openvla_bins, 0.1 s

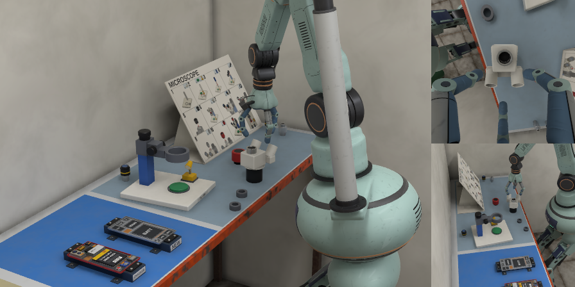R 143 -31 2180, 1 93 38, -30 -36 89, 80, tips 0 -48 147, 41 24 147, -41 24 146. Base. Camera 1683, -1 -93 -37

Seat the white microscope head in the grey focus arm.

127 133 131 128 128 128 143 128 128 128 128 128 128 128 128 128 128 128 128
